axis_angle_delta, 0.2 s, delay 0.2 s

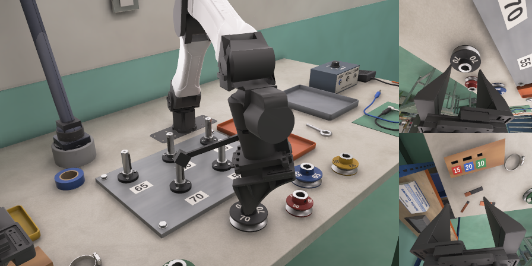R 398 -295 121, 0 0 -100, -3 100 0, 75. L 452 132 48, 20 17 -97, -64 77 0, 58. Camera 824 -286 454, -69 58 -44, 66 75 -4

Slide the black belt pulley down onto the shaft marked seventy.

left position: -0.2 0.1 -1.4; rotation: 0.40 0.92 0.00 0.4
